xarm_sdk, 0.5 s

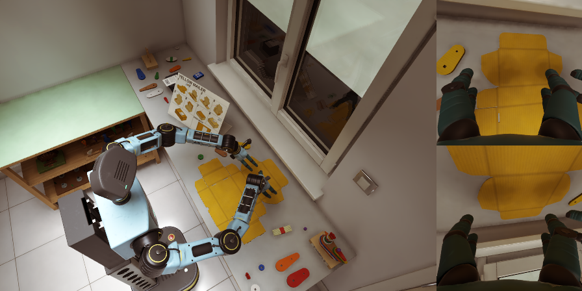R 685 -79 907, 49 15 -86, -3 99 15, 112, tips 19 -66 131, 19 66 131, -19 66 131, -19 -66 131. L 687 98 903, 49 -15 -86, -4 -99 15, 112, tips 19 66 131, 19 -66 131, -19 -66 131, -19 66 131. Base. Camera 166 -514 2197, 27 49 -83, 87 -49 0
right.set_servo_cartesian([685.4, -79.2, 906.8, 170.1, 29.6, 177.0])
right.set_gripper_position(850)
right.move_thumb(18.6, -65.9, 131.1)
right.move_index(18.6, 65.8, 131.2)
right.move_middle(-18.6, 65.9, 131.1)
right.move_ring(-18.6, -65.8, 131.2)
left.set_servo_cartesian([687.5, 98.1, 902.9, 169.8, -29.5, 2.8])
left.set_gripper_position(850)
left.move_thumb(18.6, 66.1, 131.1)
left.move_index(18.6, -66.0, 131.1)
left.move_middle(-18.6, -66.0, 131.1)
left.move_ring(-18.6, 66.1, 131.0)
base.move(0.0, 0.0, 0.0)

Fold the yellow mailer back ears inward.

right.set_servo_cartesian([685.3, -79.4, 858.1, 170.1, 29.6, 177.0])
right.move_thumb(18.6, -65.8, 131.2)
right.move_index(18.6, 65.7, 131.2)
right.move_middle(-18.6, 65.7, 131.2)
right.move_ring(-18.6, -65.7, 131.2)
left.set_servo_cartesian([686.7, 97.7, 854.0, 169.9, -29.5, 2.8])
left.move_middle(-18.6, -66.1, 131.0)
